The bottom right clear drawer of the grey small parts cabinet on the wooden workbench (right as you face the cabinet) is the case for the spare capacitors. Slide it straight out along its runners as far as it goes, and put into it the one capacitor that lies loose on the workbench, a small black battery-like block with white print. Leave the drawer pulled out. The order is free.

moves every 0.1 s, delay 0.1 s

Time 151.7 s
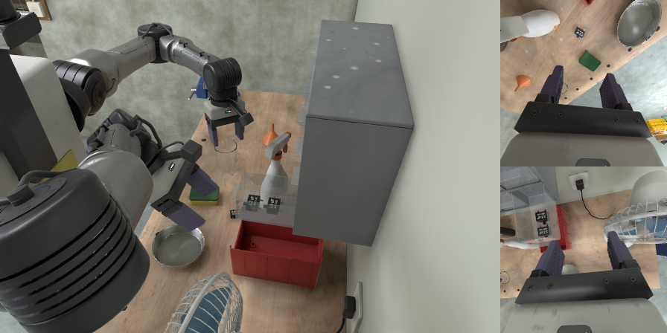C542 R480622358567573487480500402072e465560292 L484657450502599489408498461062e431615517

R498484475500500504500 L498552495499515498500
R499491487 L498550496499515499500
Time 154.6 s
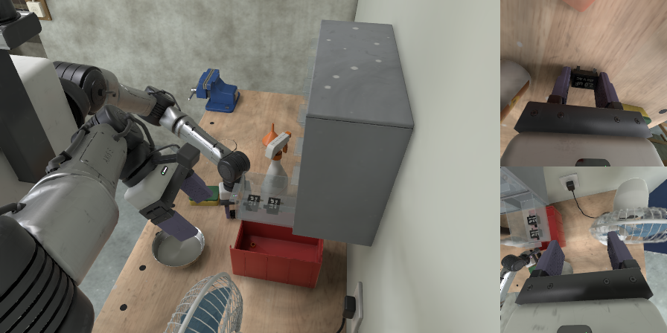C542 R479616349563577487480500402072e459557278 L489726446501599486401500489037e425659499

hold
hold
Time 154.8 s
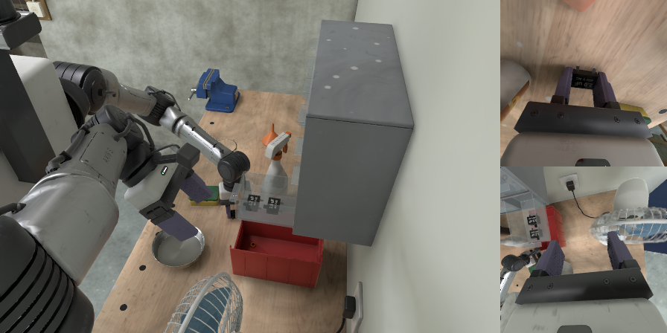C542 R479616349563577487480500402072e459557278 L489726446501599486401500489036e425659499

hold
L499488500
L498476501500498500500
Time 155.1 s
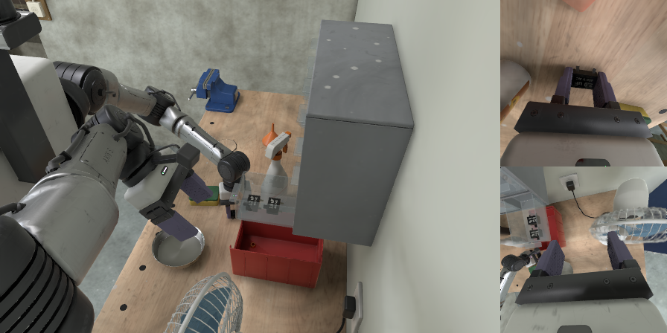C542 R479616349563577487480500402072e459557278 L489726446501599486401500489036e425659499

L498464502500497500500e499484511
L498457501499496500500
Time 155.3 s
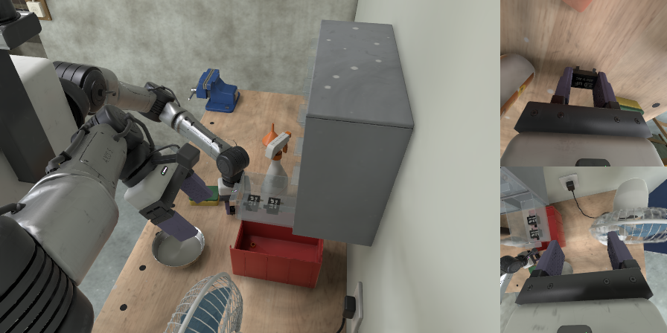C542 R479616349563577487480500402072e459557278 L488720446502599487401500488036e425656501

L498451499500496500500
L498448498500496500500
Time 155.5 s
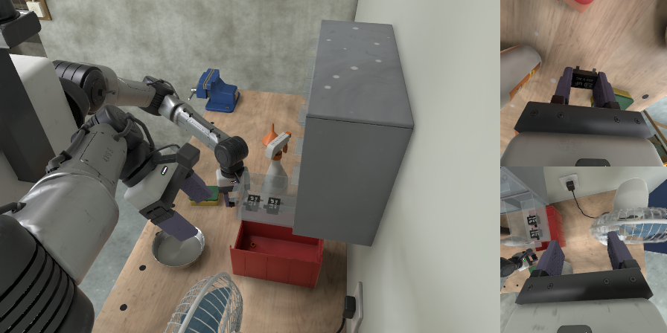C542 R479616349563577487480500402072e459557278 L488710446502599486401500485036e425652504

L500447496500496500500
L501448494500495501500
